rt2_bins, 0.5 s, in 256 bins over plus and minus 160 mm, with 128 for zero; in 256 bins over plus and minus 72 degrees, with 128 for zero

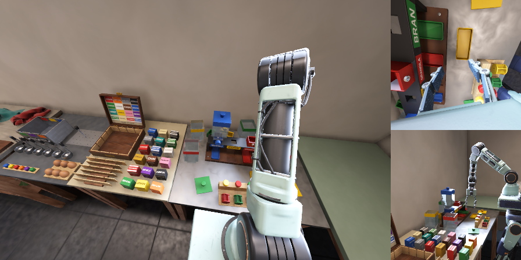R 428 -159 132, 3 4 -100, -93 -36 -4, 74. Base. Camera -2 147 831, 67 10 -74, 15 -99 0

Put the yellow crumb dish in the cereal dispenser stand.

0 110 123 83 124 131 100 119 128 128 128
